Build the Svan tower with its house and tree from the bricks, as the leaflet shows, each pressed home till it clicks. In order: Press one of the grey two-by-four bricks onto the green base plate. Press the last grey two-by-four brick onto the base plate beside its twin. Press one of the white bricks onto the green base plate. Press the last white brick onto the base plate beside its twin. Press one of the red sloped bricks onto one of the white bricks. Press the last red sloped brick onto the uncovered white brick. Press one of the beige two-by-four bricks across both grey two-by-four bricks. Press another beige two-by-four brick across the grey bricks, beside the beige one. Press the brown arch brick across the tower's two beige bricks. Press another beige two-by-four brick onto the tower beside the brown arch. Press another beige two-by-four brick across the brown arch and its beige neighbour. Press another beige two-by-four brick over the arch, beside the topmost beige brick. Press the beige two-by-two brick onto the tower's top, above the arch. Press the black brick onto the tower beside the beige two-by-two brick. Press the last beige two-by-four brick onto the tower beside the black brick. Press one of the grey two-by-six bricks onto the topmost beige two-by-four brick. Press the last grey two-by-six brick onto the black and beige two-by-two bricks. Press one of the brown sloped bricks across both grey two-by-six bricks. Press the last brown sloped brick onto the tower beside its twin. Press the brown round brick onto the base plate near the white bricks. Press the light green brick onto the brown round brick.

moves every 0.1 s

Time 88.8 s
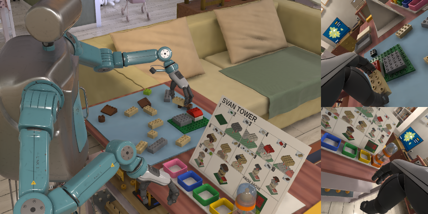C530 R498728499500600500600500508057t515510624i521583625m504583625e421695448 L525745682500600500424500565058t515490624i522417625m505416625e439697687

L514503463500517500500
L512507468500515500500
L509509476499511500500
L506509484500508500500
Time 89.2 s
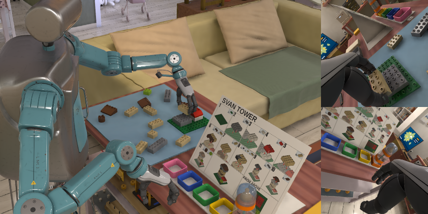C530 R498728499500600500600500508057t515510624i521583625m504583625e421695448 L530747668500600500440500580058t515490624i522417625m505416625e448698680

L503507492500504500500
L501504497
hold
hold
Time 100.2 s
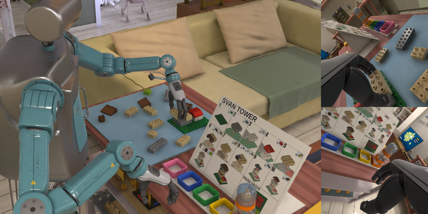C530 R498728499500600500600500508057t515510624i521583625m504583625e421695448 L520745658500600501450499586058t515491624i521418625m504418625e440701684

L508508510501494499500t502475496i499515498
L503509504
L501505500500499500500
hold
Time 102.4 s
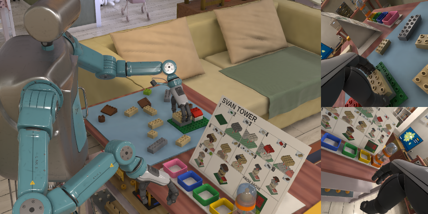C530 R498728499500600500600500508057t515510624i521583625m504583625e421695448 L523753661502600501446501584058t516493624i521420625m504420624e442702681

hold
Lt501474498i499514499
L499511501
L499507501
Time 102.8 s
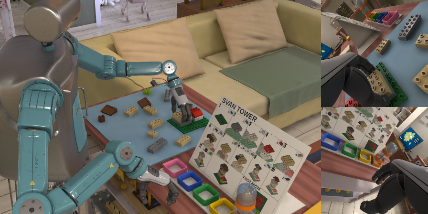C530 R498728499500600500600500508057t515510624i521583625m504583625e421695448 L523753661502600501446500584058t516493624i521420625m504420624e442703681

L499506501t501472497m500508500
Lt501471496i500515498m500509499
L499507501
Lt501472497
Lt501479498i500512499m500507499
L499505501t500493500i500504500m500502500
L499504501t500501500i500499500m500499500
L499503501t500501500i500499500m500499500
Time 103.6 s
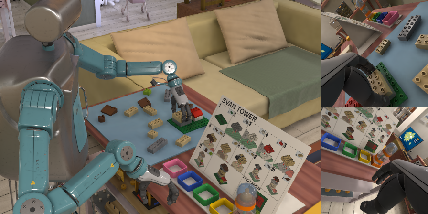C530 R498728499500600500600500508057t515510624i521583625m504583625e421695448 L523753661502600501446500584060t516494624i521419625m504418625e442702681

Lt500502500i500498500m500498500
L499501501t500502500i500498500m500498500
L500500500t500505500i500493500m500493500
L500498500t500509500i500488500m500488500
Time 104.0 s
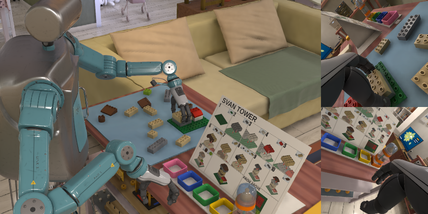C530 R498728499500600500600500508057t515510624i521583625m504583625e421695448 L523753661501600501446500584066t516496624i521415625m504415625e441703681

L500495500t500512500i500488500m500485500
L500489501t500508500i500490500
L501483502500499500500i500494500
L503483511500495500500
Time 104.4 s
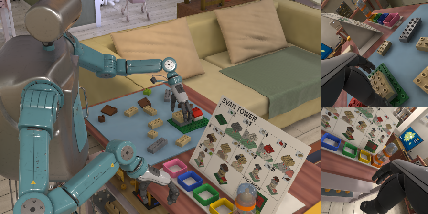C530 R498728499500600500600500508057t515510624i521583625m504583625e421695448 L523749661501600501445500584092t515507624i521400625m504400625e441701682

L504486521499490500500
L506492530499486500500
L507498534500484500500
L507500536500483500500
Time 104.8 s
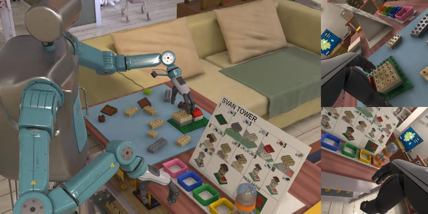C530 R498728499500600500600500508057t515510624i521583625m504583625e421695448 L525745673501600501431500572092t515507624i521400625m504400625e440699685

L507500536500482500500
L508500536500482500500
L507501536500483500500
L506505532500485500500
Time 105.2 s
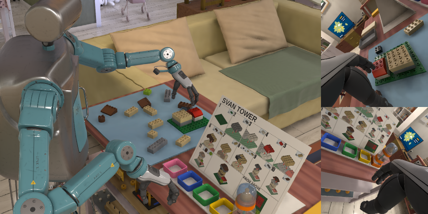C530 R498728499500600500600500508057t515510624i521583625m504583625e421695448 L529745688500600500415500553092t515507624i521400625m504400625e441697687

L505510527500487500500
L504513519500491500500
L503513513500494500500
L502509506
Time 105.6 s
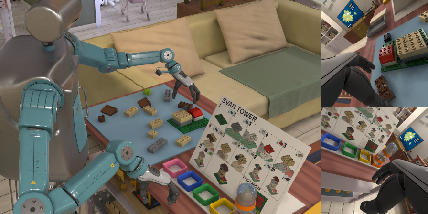C530 R498728499500600500600500508057t515510624i521583625m504583625e421695448 L530750697500600499408500540092t515507624i521400625m504400625e443696685

hold
hold
hold
L501509501501501500500t500494500i500506500m500506500
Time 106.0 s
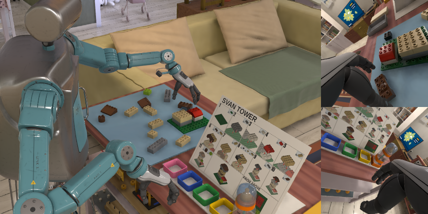C530 R498728499500600500600500508057t515510624i521583625m504583625e421695448 L531751697500600500408500539092t515507624i521400625m504400625e443696685

L503517502501503500500t500488500i500511500m500512500
L503518501t500488500i500511500m500513500
L501514500t499489500i500511500m500512500
L500509500t499488500i500512500m500511500
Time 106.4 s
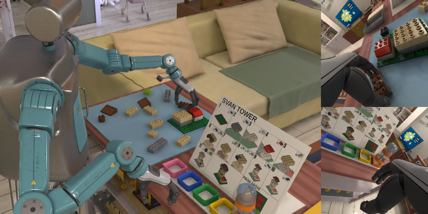C530 R498728499500600500600500508057t515510624i521583625m504583625e421695448 L532758697500600500409500542063t515493624i521414626m504415625e447696682

Lt500492500i500504500m500502500
Lt501482498i499509499m500504499
Lt502470495i499515498m500508498
Lt502468495i499518498m500510499
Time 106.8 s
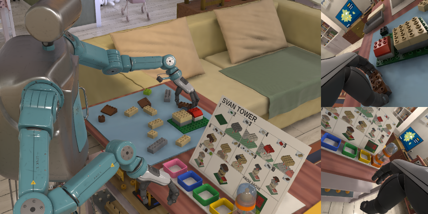C530 R498728499500600500600500508057t515510624i521583625m504583625e421695448 L532758698500600500409500542058t516489624i521416625m504416625e447696682

Lt502467494i500522497m501514498
hold
L500501500t501469494i500521497m501513498
Lt501470494i499519497m500512498
Lt501471494i499518497m500511498
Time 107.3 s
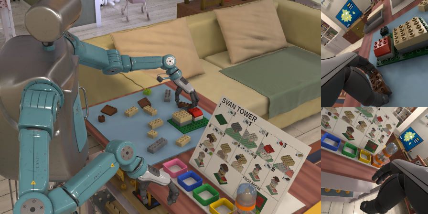C530 R498728499500600500600500508057t515510624i521583625m504583625e421695448 L532758697500600501409500542058t515490624i521417625m504417625e447696682

Lt501472495i499517498
Lt501473495
L500499500t501475496i500516498m500510498
L500492500i500515499m500510499
L500484499500499500500t501476497
L499478494500495500500i499514499
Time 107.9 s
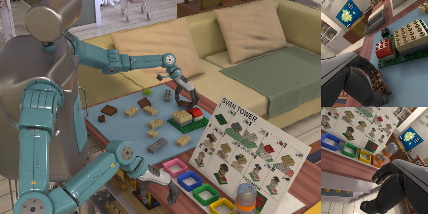C530 R498728499500600500600500508057t515510624i521583625m504583625e421695448 L532755697500600501409500541058t515490624i522417626m504417625e446696683

L499478488500490501500
L499480482500486500500
L499483478500483500500
L498487476499482500500t502474496i500516498
